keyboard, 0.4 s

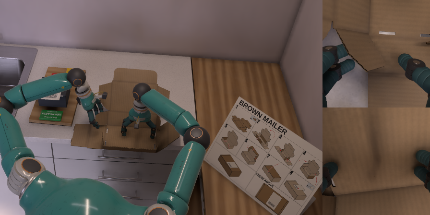R 27 1317 1204, 0 100 0, -99 0 12, 100, tips 0 -60 146, 12 58 146, -12 58 146. L -145 1283 1241, 34 94 1, 0 1 -100, 57, tips 0 37 146, 12 -38 147, -12 -36 147. Base. Camera 2246, 6 69 72, 100 -9 0

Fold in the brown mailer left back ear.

R> x1 index 0 1 1 L> d54 f5 s2 x1
